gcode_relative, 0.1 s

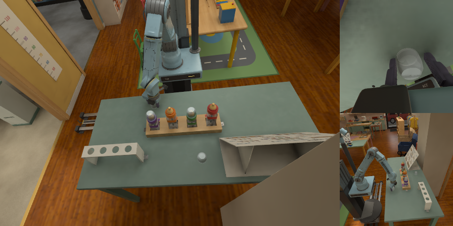R 485 -100 16, 0 -1 -100, -51 -86 1, 55. Base. Camera 1086 75 806, -56 -10 -82, 2 99 -13

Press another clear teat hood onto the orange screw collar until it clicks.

G91 G1 X0.0 Y0.0 Z0.0 A0.0 B0.0 C0.0 S38.6
